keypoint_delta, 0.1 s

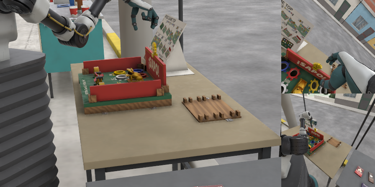R 3 300 1848, 3 100 1, 98 -4 21, 60, tips 15 10 124, 24 84 125, 7 84 125, -10 40 62, -22 39 56. Base. Camera 600, -1 31 95, 100 4 0

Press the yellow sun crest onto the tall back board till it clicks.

R473468484490497497498501499t500499500i500500500m500500500r500499502l501500502 B500500500
